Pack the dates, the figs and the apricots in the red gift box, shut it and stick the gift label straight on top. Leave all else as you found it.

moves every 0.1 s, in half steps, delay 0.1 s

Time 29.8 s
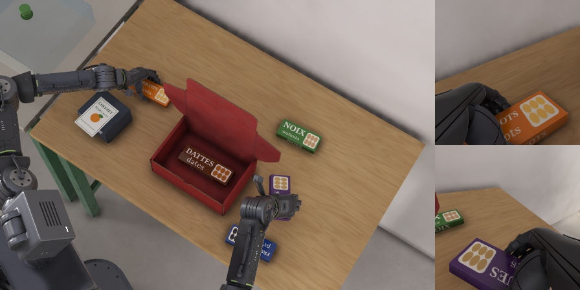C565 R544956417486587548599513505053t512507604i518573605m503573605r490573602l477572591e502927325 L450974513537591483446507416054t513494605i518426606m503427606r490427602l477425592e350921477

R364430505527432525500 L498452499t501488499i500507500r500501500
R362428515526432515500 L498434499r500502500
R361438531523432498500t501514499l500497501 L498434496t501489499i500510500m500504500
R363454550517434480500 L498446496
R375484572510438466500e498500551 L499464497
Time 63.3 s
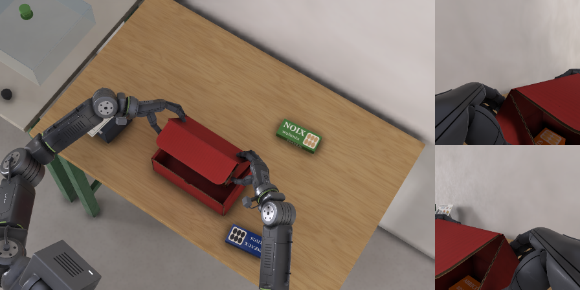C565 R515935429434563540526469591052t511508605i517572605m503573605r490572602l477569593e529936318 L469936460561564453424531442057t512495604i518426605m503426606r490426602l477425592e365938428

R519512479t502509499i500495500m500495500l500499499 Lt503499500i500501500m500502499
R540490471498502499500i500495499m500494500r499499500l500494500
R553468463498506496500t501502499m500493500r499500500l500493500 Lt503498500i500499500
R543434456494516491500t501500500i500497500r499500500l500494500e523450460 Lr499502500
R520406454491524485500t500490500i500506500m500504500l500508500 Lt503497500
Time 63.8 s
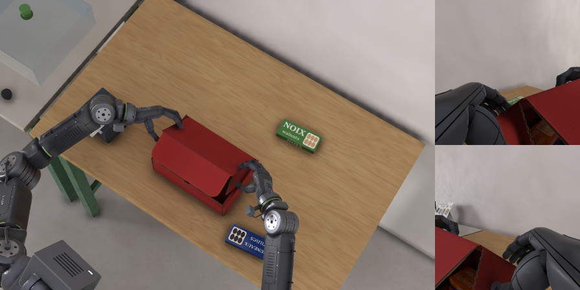C565 R519936425434564540527470592034t513518604i518564605m503566605r490571602l477564592e529936315 L468938459561564453424531443057t512496604i518428605m504426605r490425602l477425592e363939427

R488392464487530480500t500487501i500509501m500509501r500502500l501511500 Lm499502500r499503500
R455396481485534479500m500508500
R419418507487534480500 Lt503497500
R394442531489532481500t500498500 Lm500503500r499504500
R379466548492530483500m500501500
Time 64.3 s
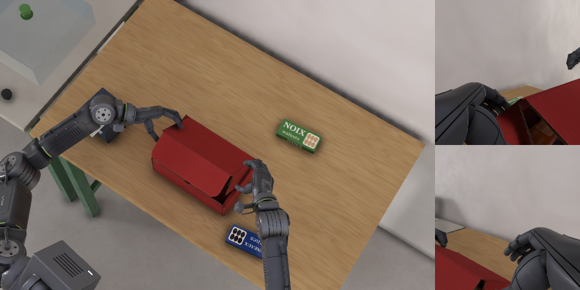C565 R517919419451575545540473588054t513506605i518572606m503572605r489573602l478574592e534922310 L468938459561564453424531443056t513495604i517427605m503426605r490425602l477425592e364939427

R373486556494526484500 Lm500503501
R377502558494522487500
R383512555496518488500e460494605 Lr500504501
R403516547498514492500e462496588 Lt502497501m500503500r500505501
R427514536499510494500
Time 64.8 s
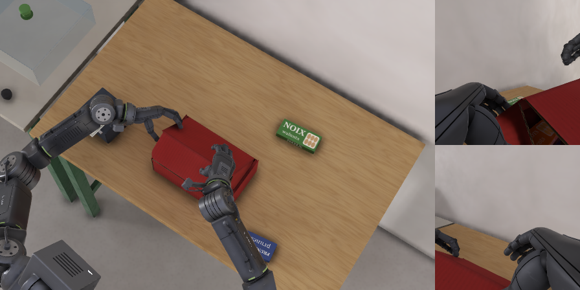C565 R494917430468582547552473581055t513506605i518573606m503573605r489573602l478574592e529918329 L468938459561564453424531443056t513495604i517427605m503426606r489425602l477425592e364939427

R455510521
R477504509 Lm500503500r499505500
hold
Lt501496500
Lt500496500i500502500r500501500l500504500
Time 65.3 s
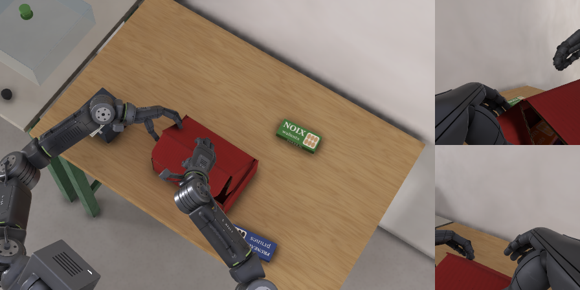C565 R484919435472583548555472579055t513506605i518573606m503573605r489573602l478574592e525917337 L468938459561564453424531443056t513495605i517427605m504427606r489426602l477425592e364939427

Lt500493500i500504500l500506500
Lm500502499
Lt501493500i500503500m500503499r500501500
R502498497 Li500503500m500504500l500502500
R504498498 Lt501497500i500502500m500504500r500501500
Lt501498500i500501500m500503500
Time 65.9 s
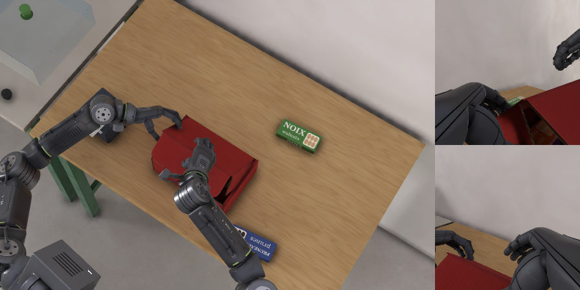C565 R484919435472583548555472579055t513506605i518573606m503573605r489573602l478574592e525917337 L468938459561564453424531443051t512492605i517430605m504427605r490425602l477431592e363939427

Lt501500500r499500500
Li501500500
Lt501500500
Lt501500500
hold
R499504497t500502500i500501500m500499500l499501500 Lt501500500i499499500
R498514496t500507500i500498500m500498500
